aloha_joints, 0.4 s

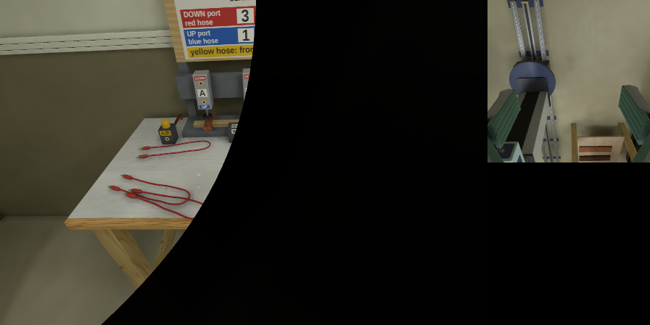R joints 34 115 132 132 0 -114 -34, 597 -367 428, 0 0 -100, 0 -100 0, 96. Torso joints 715. Base. Camera 438 -237 563, 78 5 -62, 3 -100 -5
[0.591, 1.999, 0.132, 0.132, 0.000, -1.998, -0.591, 1.00, 0.715, 0.000, 0.000, 0.000]

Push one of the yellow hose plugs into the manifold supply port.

[0.591, 1.999, 0.132, 0.132, 0.000, -1.999, -0.591, 1.00, 0.715, 0.126, 0.000, 0.003]
